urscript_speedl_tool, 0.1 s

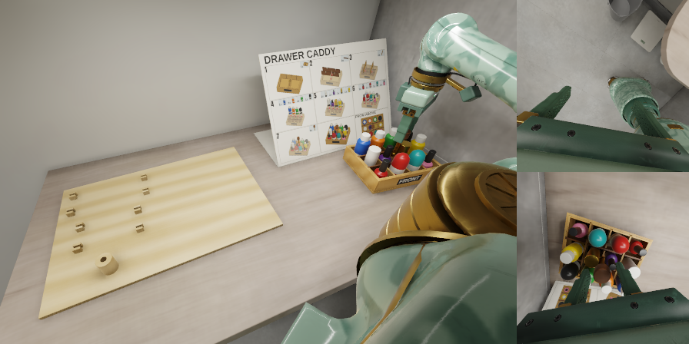R 365 332 516, 1 100 0, -70 0 -71, 46. L -398 289 -173, -1 100 0, 75 1 66, 110. Base. Head -52 42. Camera 1285, 0 67 74, 100 0 0

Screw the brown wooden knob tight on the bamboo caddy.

speedl(in_tool([-0.003, 0.001, 0.003, 0.00, 0.00, 0.00]), a=5) # right
rq_move(241) # right
speedl(in_tool([0.000, 0.000, 0.000, 0.00, 0.00, 0.00]), a=5) # left
rq_move(0) # left
set_base([0.000, 0.000, 0.00])
set_head([0.00, 0.00])
